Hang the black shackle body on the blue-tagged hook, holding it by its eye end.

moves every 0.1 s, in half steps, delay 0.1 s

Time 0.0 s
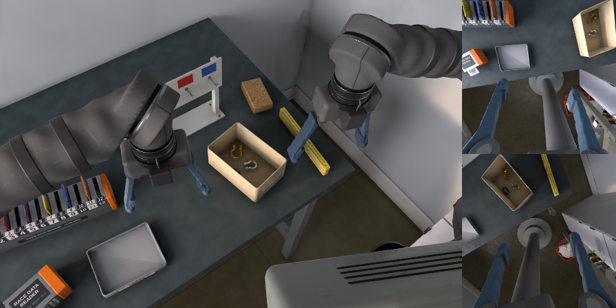C558 R551665360500600500597500526124e626630378 L476669335500600500596500526124e411609282

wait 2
R498502499
R496502499499502502500
R493506499496504505500
R487508500493504505500e504508498
R483510499492506507500e507508498
R478512498490508510500e507508498
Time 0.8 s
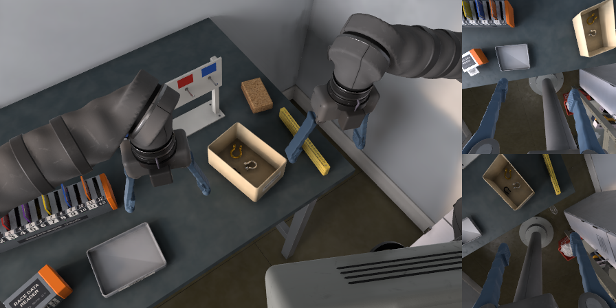C558 R549666360498600497597503524124e627631378 L476669335500600500596500526124e411609282

R474512497488510511500e507514498
R470514496486514514500e510518498
R464516494482516516500e510520498
R459516490481518518500e511522496
R455516489477520520500e513524497
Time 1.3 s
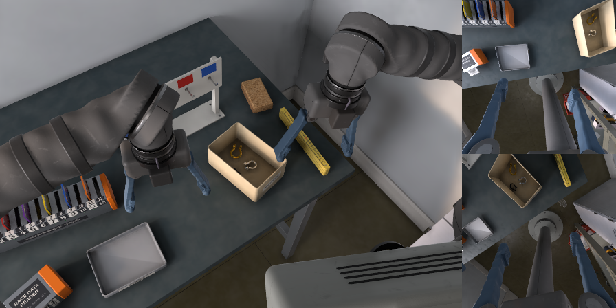C558 R543669359488599488598514514124e628634377 L476669335500600500596500526124e411609282

R449514487472524521500e514528496
R444512486468528523500e515530494
R439508484464532525500e516532493
R433504482460536527500e516532493
R428498481455540528500e518534491
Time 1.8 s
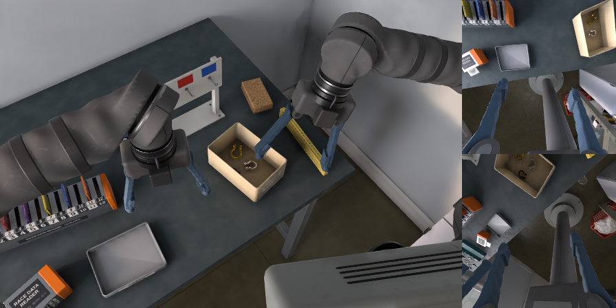C558 R531671356469591472595529491124e630640377 L475669335500600500596500526124e411609282

R428492481449542528500e519536489
R427484479443546529500e519538489
R508500499503498500500e500498500 L506498499
hold
R516500503507496498500
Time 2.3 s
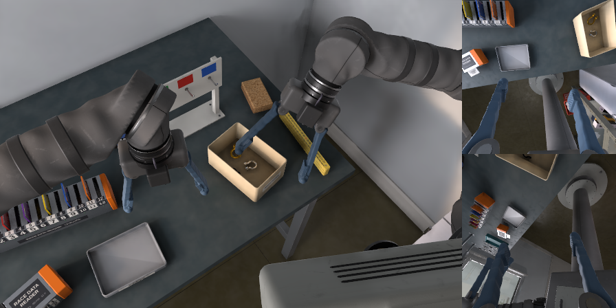C558 R523671354458583463591534475124e631643376 L475669335500600500597500526124e411609282

hold
hold
R504498498500500500500
R497498500
R489498504 L505498497
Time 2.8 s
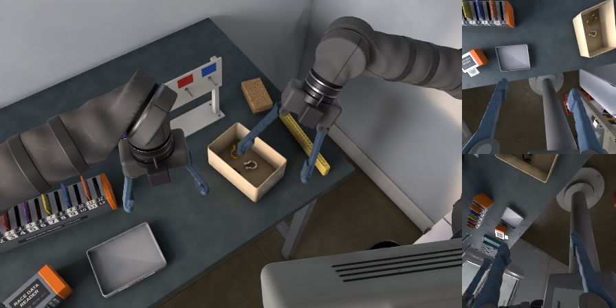C558 R524671353460584464591534477124e630642376 L475669335500600500597500526124e411609282

R487500507
R487500507 L503500500
hold
L500500500
R500500500
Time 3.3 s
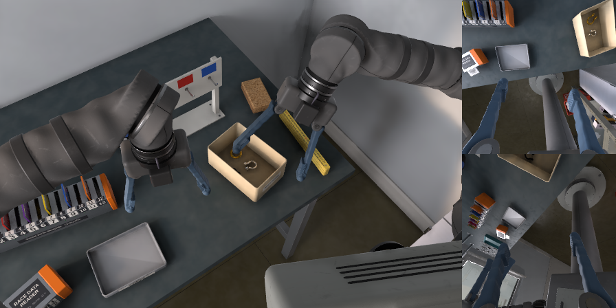C558 R522671354460584464591534477124e628642377 L476669335500600500596500526124e411609282

R500500500
R494498501499500502500
R480494502497496507500 L500500500
R451486507490492515500e475498508
R416476512487488526500e459496516
R380466524483486537500e440492521
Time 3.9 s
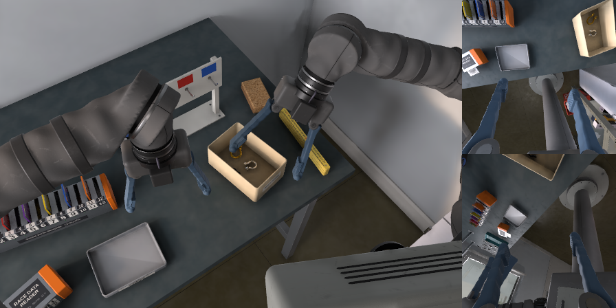C558 R518669355457581460590537479124e624642379 L476669335500600500596500526124e411609282

R348458539481488549500e424492524
R321452559481494559500e412492524
R304448584486504566500e403490522
R296448610493516566500e398488518
R301454632501528562500e398486512
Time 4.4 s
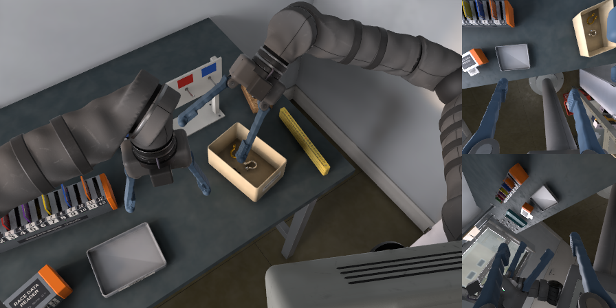C558 R486661365436557448574564478124e606640384 L476669335500600500596500526124e411609282

R315462649508536557500e401486508
R342472655514540550500e411488502
R371478650519540541500e423488500
R403486630517538529500e440490498
R434490598515530520500e458492497
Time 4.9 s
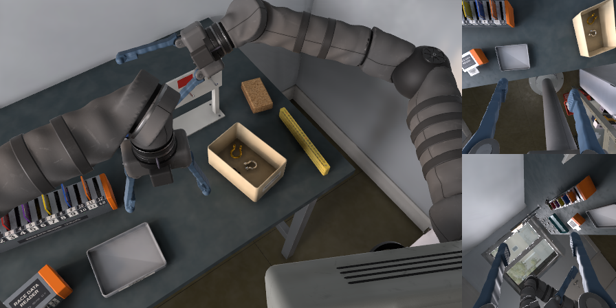C558 R453654393411532467542586471124e587637384 L476669335500600500596500526124e411609282

R464494561511520512500e478494498
R483496530
R494500513503506503500
R497500503
hold
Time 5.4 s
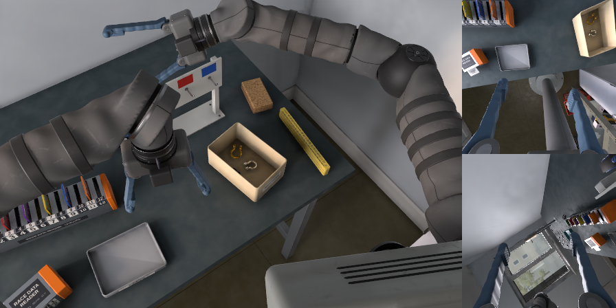C558 R446653403406528479533590472124e584636384 L476669335500600500596500526124e411609282

hold
hold
R500498500497502500500
R497490497492504504500
R495478493482508506500
R490464490468512511500e507500501
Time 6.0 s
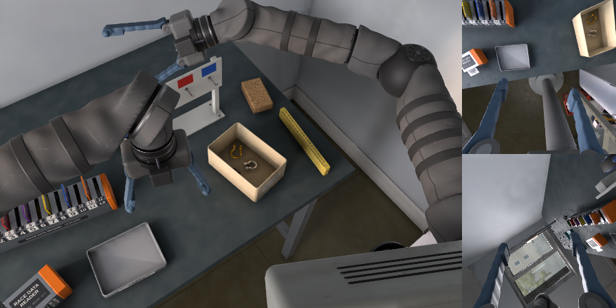C558 R446652403405526480531589468124e585637384 L476669335500600500596500526124e411609282

R489450488456516513500e512498502
R486440489443520516500e513498500
R488432490429524518500e517502501
R491430492418526519500e520504501
R497432497405528519500
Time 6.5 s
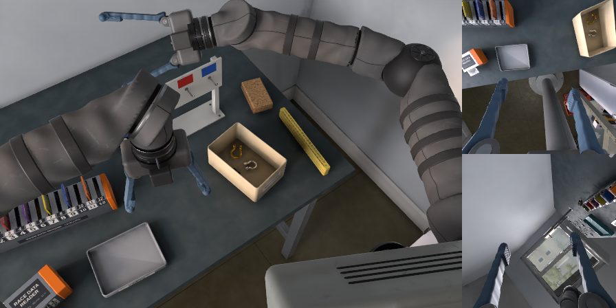C558 R444641401402511486518575436124e588636384 L476669335500600500596500526124e411609282

R505442504394530517500
R511456509383532514500
R515474510376534510500
R522496510373534505500
R529522505371534501500e528504500
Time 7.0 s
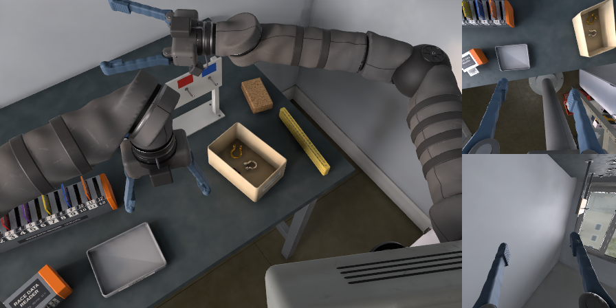C558 R445631402400497506494510401124e593636385 L476669335500600500596500526124e411609282

R535550498369536497500e528508500
R544574487371536491500e530510498
R551594472376536485500
R559604458383536480500
R565612445391534476500
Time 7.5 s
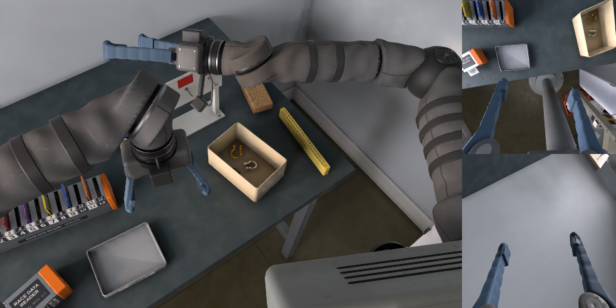C558 R453643400405515526471431434124e599638384 L476669335500600500596500526124e411609282

R570614436402534472500e524496499
R574608431414532469500e521498499
R573600428425530468500e517496498
R572588430437526470500e517496498
R567574436447522473500e514496498
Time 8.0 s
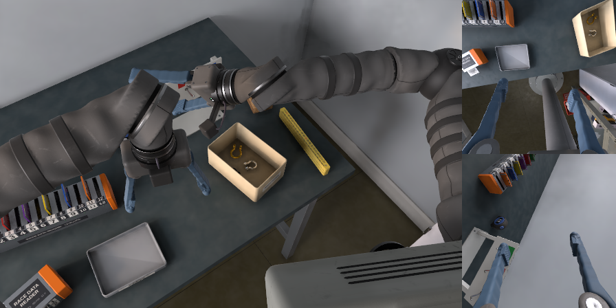C558 R467664387417549526448414495124e604638384 L476669335500600500596500526124e411609282

R557558446460516476500e511496499
R545542460471512482500e506496499
R529526474480508486500e503496500
R517514485
hold
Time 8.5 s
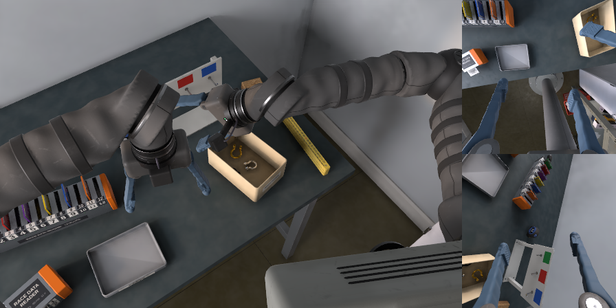C558 R477674378427565520438424522124e606638384 L476669335500600500596500526124e411609282

hold
hold
hold
R499502502501500498500
R502506504500502497500
R507516513496508492500e492510501
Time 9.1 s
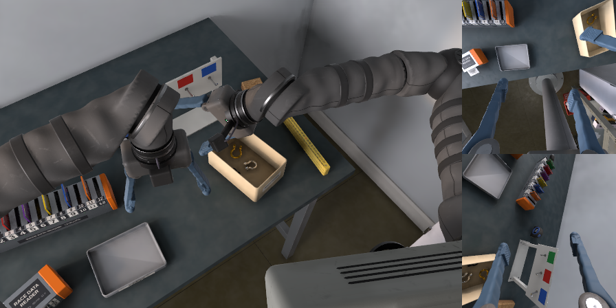C558 R477675377428566520438425522124e605638384 L476669335500600500596500526124e411609282

R515530523491514485500e486520502
R523546529488520477500e480532502
R533562532485524470500e473540501
R545572534480526464500e469548501
R556580532478526457500e466558498
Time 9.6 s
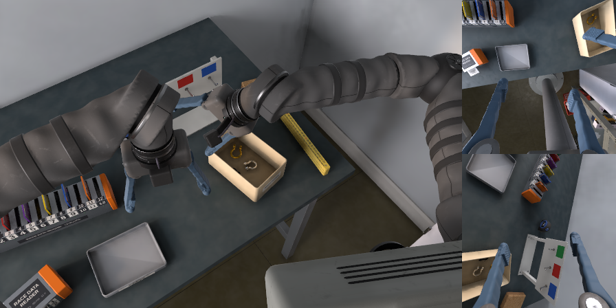C558 R481682382439576523432435534124e602644384 L476669335500600500596500526124e411609282

R565584527476526453500e463564495
R572584519476524450500e459568493
R575582512476520450500e461570491
R575576506476516450500e462572487
R572570504478510454500e463570486
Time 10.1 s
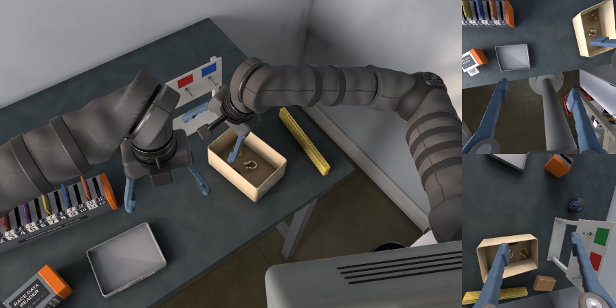C558 R495699387470594516423466555124e595658383 L476669335500600500596500526124e411609282

R566560501480506458500e467564484
R557552500482502465500e473558483
R547542499484500472500e477548484
R537534499488498477500e482538488
R526524500493498484500e488526490
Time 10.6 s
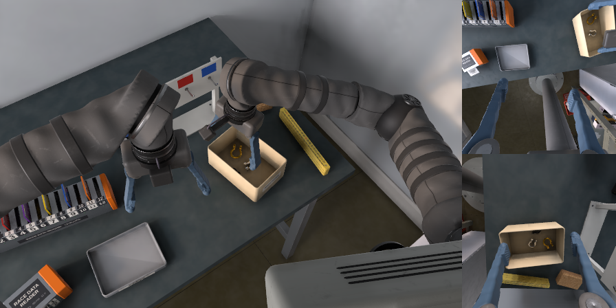C558 R507710387495600503420494560124e590669380 L476669335500600500596500526124e411609282

hold
R506506499
hold
hold
hold
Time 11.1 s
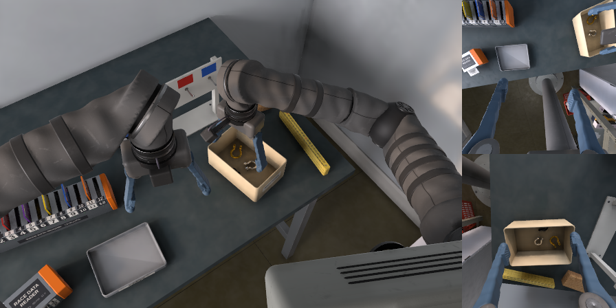C558 R509712387500600500419500559124e589671379 L476669335500600500596500526124e411609282

hold
R500502500500500500460
R500506500500500500460
R499510502500500500460
R499514502
R499516502
R499518502500502500460
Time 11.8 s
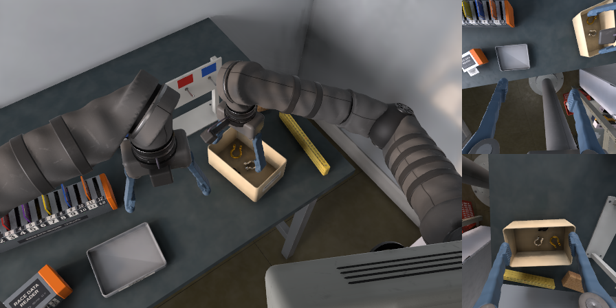C558 R509714387500600500419500559095e589672378 L476669335500600500596500526124e411609282

R499520502500502500460
R499520502500502500460
R499526502500500500460
R499534502500500500460
R499552502500500500460e499546479
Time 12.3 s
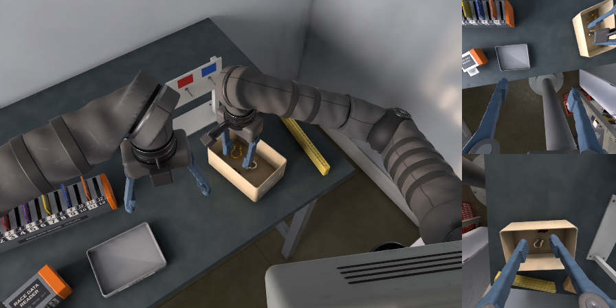C558 R509718387500600500420500560035e589676377 L476669335500600500596500526124e411609282

R500570500e500560472
R501584498e500570464
R500588500
R500580500
R500566500
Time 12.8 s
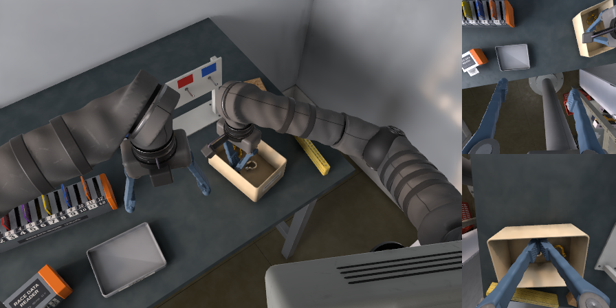C558 R509734387500600500420501560000e588688371 L476669335500600500596500526124e411609282

R500546500
R500532500
R500518500
R500512500
hold
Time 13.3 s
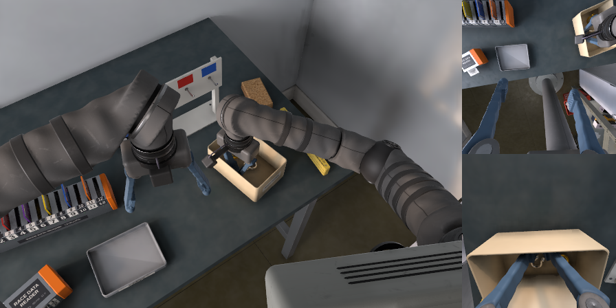C558 R509740387500600500420500560000e588691368 L476669335500600500596500526124e411609282

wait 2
R503508500500494500500
R502508501500486503500
R503508503500472503500
R505506504502460504500e508518486
R505506507502450504500
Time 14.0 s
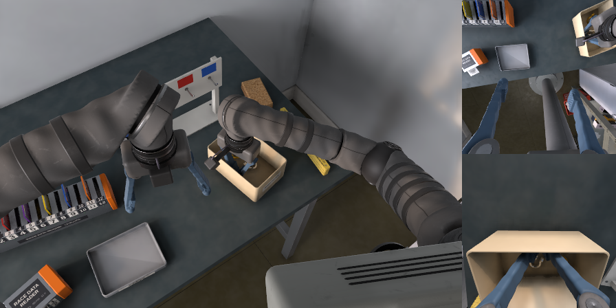C558 R509740387499600500413499550000e589692368 L476669335500600500596500526124e411609282

R505506507502444507500
R504506508502440507500
R504506508502438507500
R504506508502438507500
R504506508501438506500e506518487
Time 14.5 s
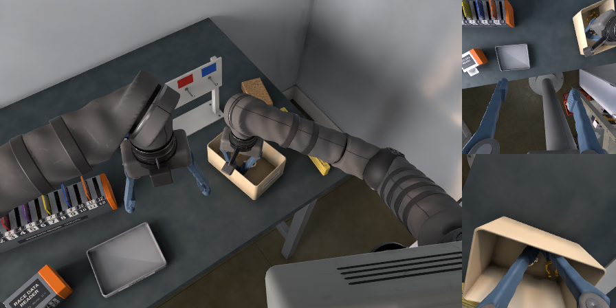C558 R509740389494600500401494512000e591695366 L476669335500600500596500526124e411609282

R501506508499438507500
R499506507499438507500
R499506507499438507500
R499506507499438507500
R497506507498438506500
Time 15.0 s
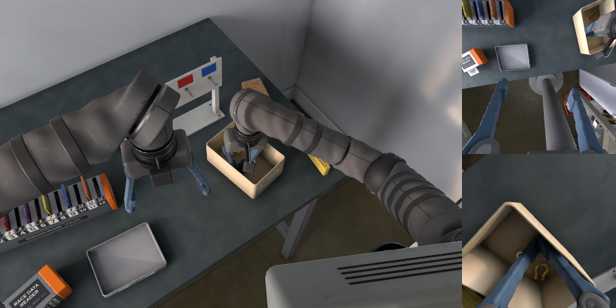C558 R509740390490599496405489470000e591697364 L476669335500600500596500526124e411609282

R498506506498440506500
R498504506498448506500e489506494
R498504506498458506500e489506494
R499500504497472503500e490504497
R500496503
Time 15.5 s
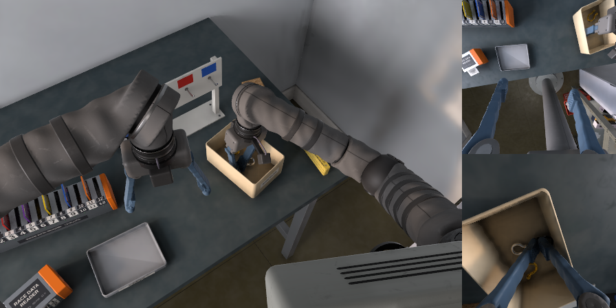C558 R509740391488599491421485441000e590698363 L476669335500600500596500526124e411609282

R502492501500498500500
R502488501501512498500
R502488501503532497500
R499492502504550495506
R499496502502564494500
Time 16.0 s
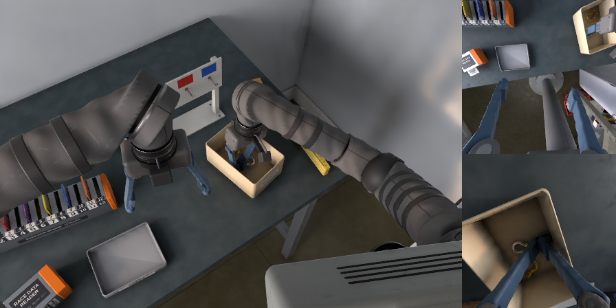C558 R509738392488599494412487454000e591697364 L476669335500600500596500526124e411609282

R500498500502572494511
R502498501501576493500e503492505
R503500500501578493509e501492506
R502500501501578493500e497490507
R502500501501578493508e497486510
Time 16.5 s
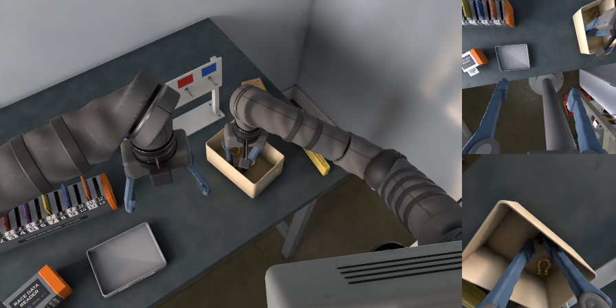C558 R509738392491600499400491499020e591695366 L476669335500600500596500526124e411609282

R502500501499578492500e494484511
R501498498498578493504
R501500498496578492500
R501500498496578492500
R503500500495576493500
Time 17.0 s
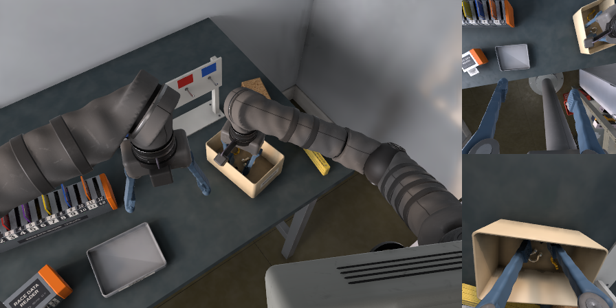C558 R509738392497600501414497551031e590691368 L476669335500600500596500526124e411609282

R501500498497572495500
R503498500497560497500e495488506
R500500500497544497500
R500500500498526499500
hold
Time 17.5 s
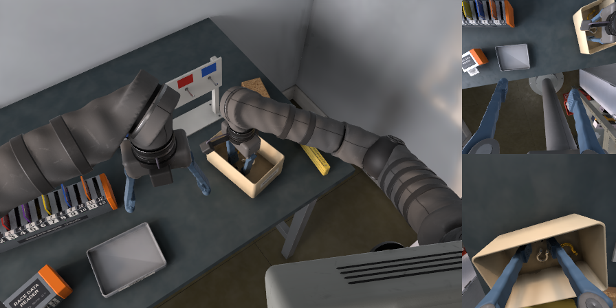C558 R510738392500600500439500580031e589689370 L476669335500600500596500526124e411609282

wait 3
R500500500500500500503
R500500500500502500500
R500500497500504500500
R500502497500506500500
R500504497500508500500
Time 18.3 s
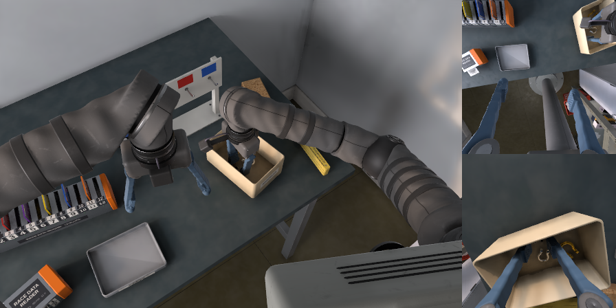C558 R510738391500600500442500582034e589689370 L476669335500600500596500526124e411609282

R501508498500508500500
R501512498
R501514498498504499500
R500514500
R498510499
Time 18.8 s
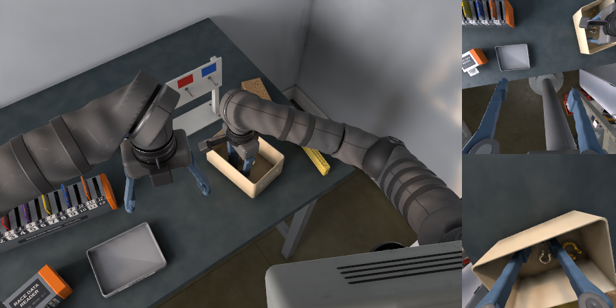C558 R510740391500600499445501584034e589690370 L476669335500600500596500526124e411609282

R500508500
hold
hold
R500502500
R500502500500500500478
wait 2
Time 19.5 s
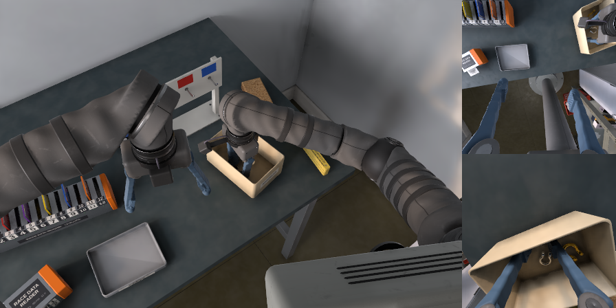C558 R510741391500600499446501584034e589690369 L476669335500600500596500526124e411609282

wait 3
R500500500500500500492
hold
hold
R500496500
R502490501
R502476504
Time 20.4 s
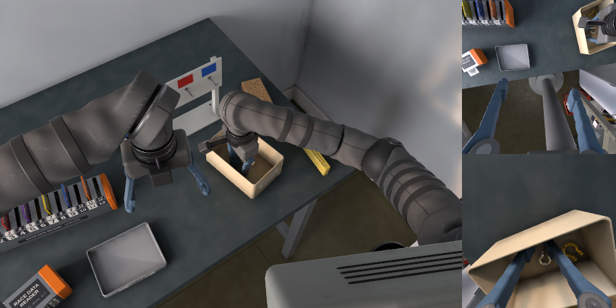C558 R510741391500600499446501584019e589690369 L476669335500600500596500526124e411609282

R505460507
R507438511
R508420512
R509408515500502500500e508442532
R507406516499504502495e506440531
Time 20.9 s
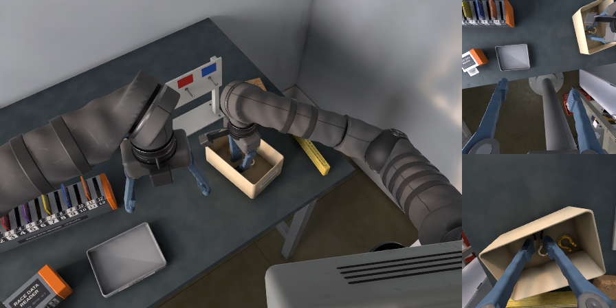C558 R511731393500600500446500584012e591682374 L476669335500600500596500526124e411609282

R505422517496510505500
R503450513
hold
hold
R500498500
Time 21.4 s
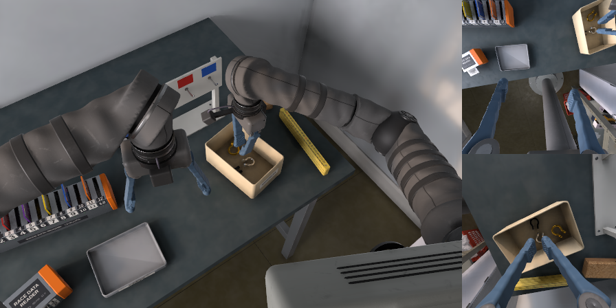C558 R512719395498600499450500586013e592676377 L476669335500600500596500526124e411609282

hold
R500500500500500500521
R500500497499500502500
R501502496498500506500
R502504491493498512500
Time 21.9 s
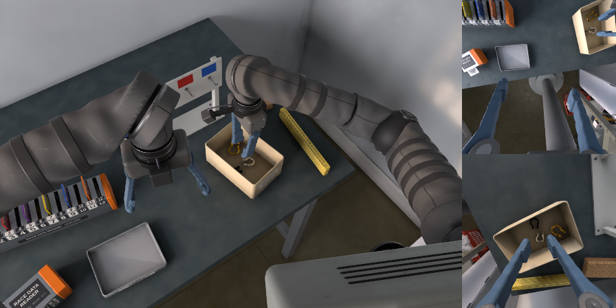C558 R512719395497600498450500586034e592676377 L476669335500600500596500526124e411609282

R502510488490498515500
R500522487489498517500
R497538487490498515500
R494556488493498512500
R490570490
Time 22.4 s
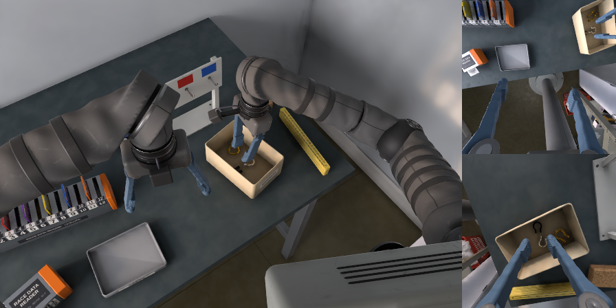C558 R512723393488599492449501586034e597683373 L476669335500600500596500526124e411609282

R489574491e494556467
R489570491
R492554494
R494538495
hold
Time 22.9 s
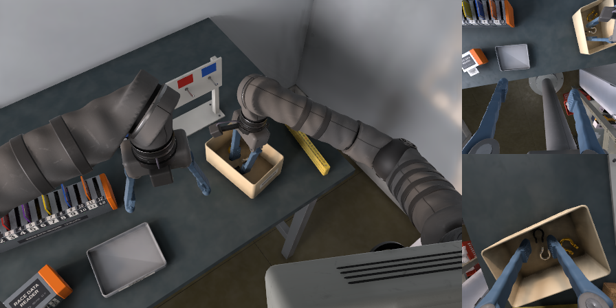C558 R510736391485598490448501585034e595692368 L476669335500600500596500526124e411609282

hold
hold
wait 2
R500502500
hold
R500504500502502501500
